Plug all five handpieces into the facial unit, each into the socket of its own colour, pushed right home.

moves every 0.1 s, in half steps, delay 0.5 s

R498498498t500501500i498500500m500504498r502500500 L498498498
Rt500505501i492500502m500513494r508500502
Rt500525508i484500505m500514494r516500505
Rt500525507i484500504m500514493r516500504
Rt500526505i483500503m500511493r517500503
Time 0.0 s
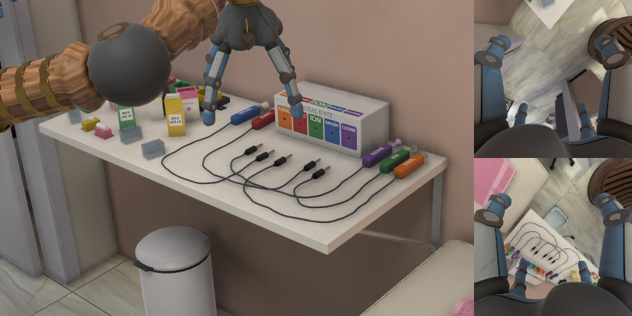C527 R495638590500600500428500569196t500390679i609500679m500609679r391500679e456585494 L313633772500600500572500431195t500610679i610500679m500390679r390500679e228581714

Rt500529502i483500503m500509494r517500503
Rt500533498i483500502m500509494r517500502
Rt500533495i483500501m500509493r517500501
Rt500532491i483500500m500508493r517500500
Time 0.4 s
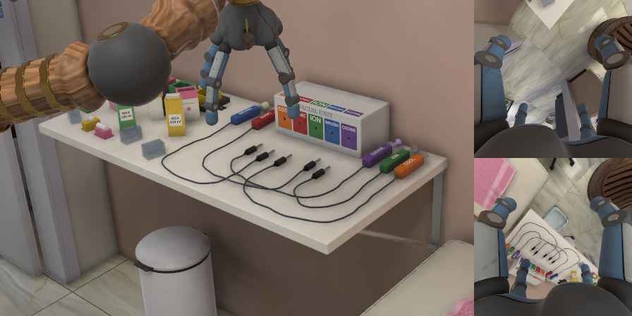C527 R495638590500600500428500569193t500411685i596500683m500624673r404500683e456584494 L313633772500600500572500431195t500610679i610500679m500390679r390500679e228581714

Rt500530488i483500499r517500499
Rt500528485i484500499r516500499
Rt500525484i485500499r515500499
Rt500520488i487500499r513500499
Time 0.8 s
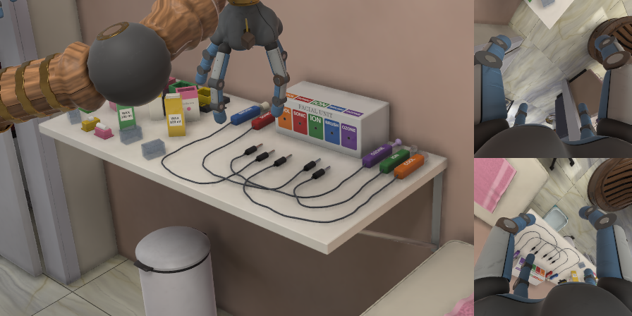C527 R495638590500600500428500569165t500450685i575500685m500635665r425500685e456585494 L313633772500600500572500431195t500610679i610500679m500390679r390500679e228581714

Rt500515492i488500499r512500499
Rt500514493i488500498r512500498
Rt500514492i488500498r512500498
R498498496t500514491i489500498r511500498
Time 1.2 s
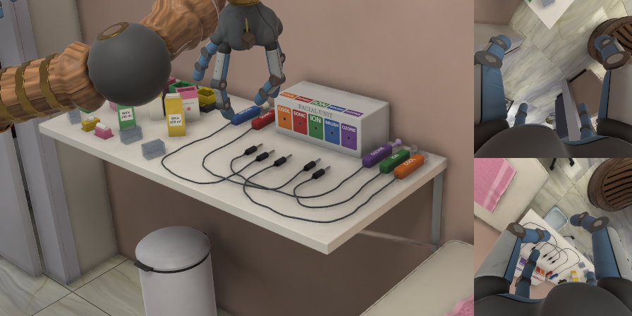C527 R495638590500600500428500569132t500488667i555500684m500639661r445500684e456585494 L313633772500600500572500431195t500610679i610500679m500390679r390500679e228581714

Rt500513489i489500498r511500498
Rt500514481i489500498r511500498
Rt500515480i489500498r511500498
Rt500512483i492500498r508500498
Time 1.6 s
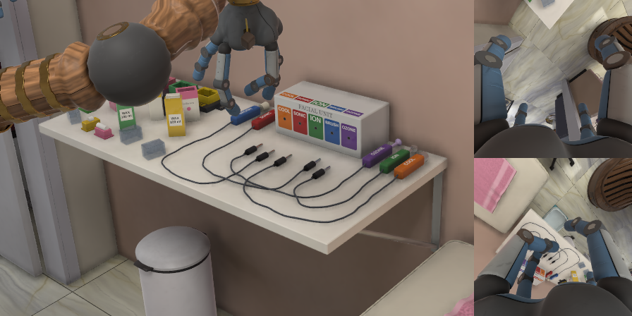C527 R495638590500600500428500569111t500508656i541500683m500639661r459500683e456584494 L313633772500600500572500431195t500610679i610500679m500390679r390500679e228581714

Rt500507487 B501500500
B508500500
Rt500501494 B518500500
B526500500
